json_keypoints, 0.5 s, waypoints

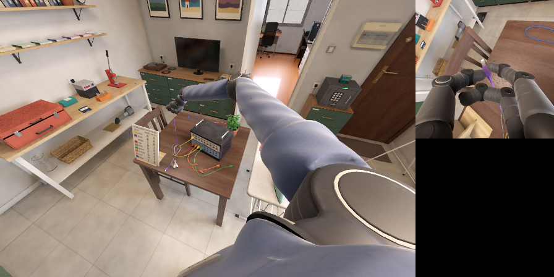R 1202 -377 1028, 70 8 -71, -41 -77 -49, 0, tips 0 -10 166, 15 14 176, -15 -25 119. Base. Camera 130 -52 1732, 61 -39 -69, -54 -84 0
{"arm": {"points": [1117.7, -386.4, 1113.6, 1205.9, -369.0, 1033.4, 1197.7, -384.4, 1023.6], "thumb": [0.0, -9.8, 166.2], "index": [15.2, 14.0, 176.5], "middle": [-15.2, -25.3, 118.9]}, "base": [0.0, 0.0, 0.000]}

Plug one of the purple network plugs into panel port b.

{"arm": {"points": [1141.4, -394.9, 1133.4, 1230.1, -379.8, 1053.4, 1221.6, -394.9, 1043.6], "thumb": [0.0, 1.9, 159.1], "index": [15.2, -1.7, 169.4], "middle": [-15.2, -25.3, 119.8]}, "base": [0.0, 0.1, 0.000]}
